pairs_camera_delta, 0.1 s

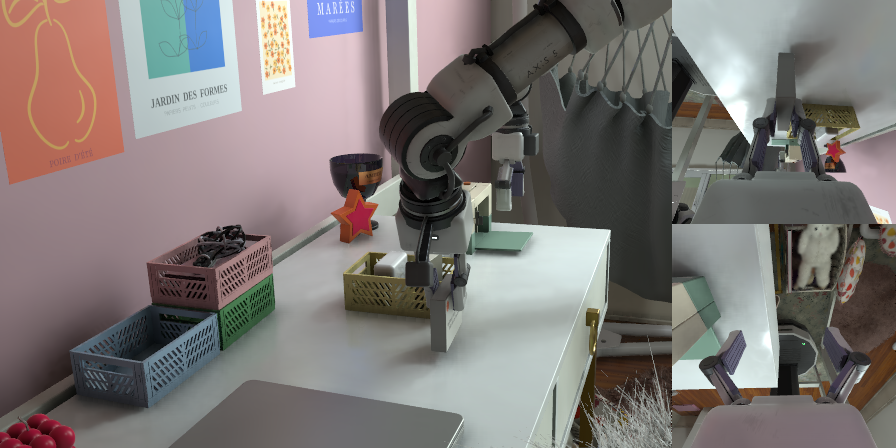R 317 -38 1413, 6 96 27, 41 -27 87, 96. L 126 80 890, 19 76 62, -94 -4 34, 17. Camera 1151, -5 -96 -27

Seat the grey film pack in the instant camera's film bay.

R: position x=+0 y=+0 z=+0 rotation rx=+0.0 ry=+0.0 rz=+0.1 | L: position x=+7 y=-46 z=+10 rotation rx=+0.1 ry=+0.3 rz=+0.0 grip=-4
